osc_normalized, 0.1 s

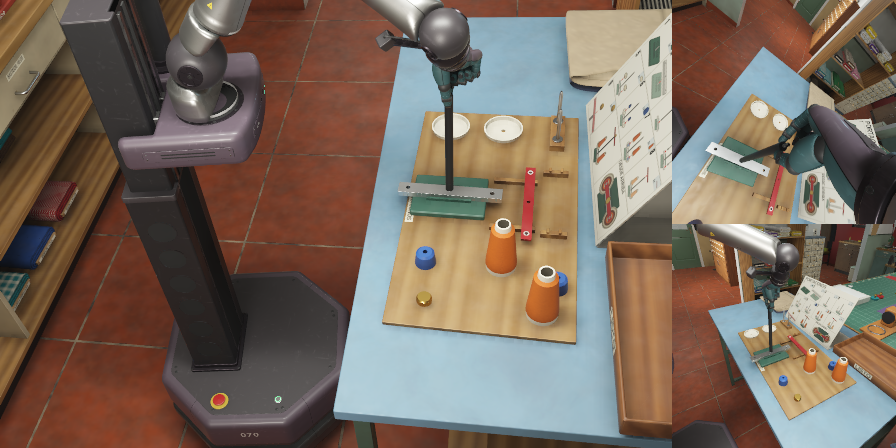R 530 -94 275, 0 -1 -100, 23 97 -1, 3, tips 14 33 124, 16 59 125, 6 44 73, -10 40 65, -21 39 59. Base. Camera 465 -1248 1186, -10 68 -73, 99 3 -11

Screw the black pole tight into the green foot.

[0.002, -0.004, -0.002, 0.000, -0.004, -0.301, 1.00, 0.000, 0.000, 0.000, 0.000, 0.000, 0.000, 0.000, 0.001, -0.006, 0.000, 0.000, -0.006, 0.001, -0.005, -0.009, 0.000, 0.000, 0.000]
